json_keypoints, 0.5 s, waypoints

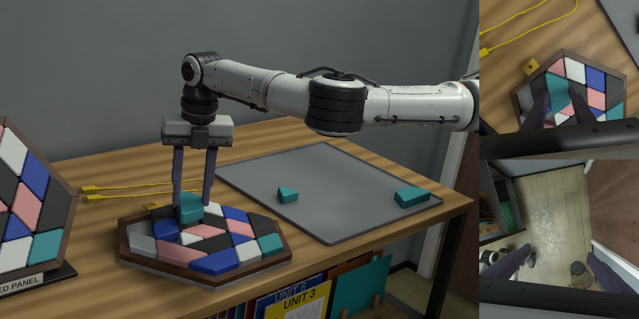R 483 -473 226, 0 0 -100, 0 -100 0, 128. L 327 661 72, 0 0 -100, -20 -98 0, 46. Base. Camera -821 1101 692, 83 -39 -39, -37 -92 11
{"right": {"points": [483.4, -472.9, 346.2, 483.5, -398.9, 226.2, 483.4, -546.9, 226.2]}, "left": {"points": [326.4, 662.0, 192.2, 320.0, 629.3, 72.3, 333.0, 693.5, 72.0]}, "base": [0.0, 0.0, 0.000]}

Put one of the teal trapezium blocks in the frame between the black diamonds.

{"right": {"points": [483.3, -473.0, 345.9, 483.4, -399.0, 225.9, 483.3, -547.0, 225.9]}, "left": {"points": [326.3, 664.1, 179.8, 320.9, 636.2, 60.0, 331.9, 690.7, 59.7]}, "base": [-0.2, 0.0, 0.000]}
